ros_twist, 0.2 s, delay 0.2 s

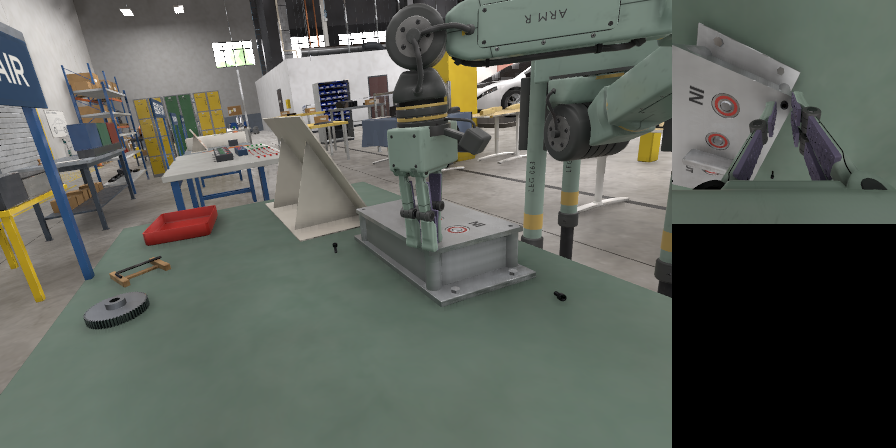R 665 -53 953, 0 0 -100, 100 4 0, 19. Base. Camera 1068 248 1139, -60 -74 -30, -75 65 -12

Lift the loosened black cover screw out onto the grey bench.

twist: {linear: {x: -0.015, y: 0.003, z: 0.001}, angular: {x: 0.00, y: 0.00, z: -2.16}}
gripper: {position: 0.019}
cmd_vel: {linear: {x: 0.000, y: 0.000}, angular: {z: 0.00}}
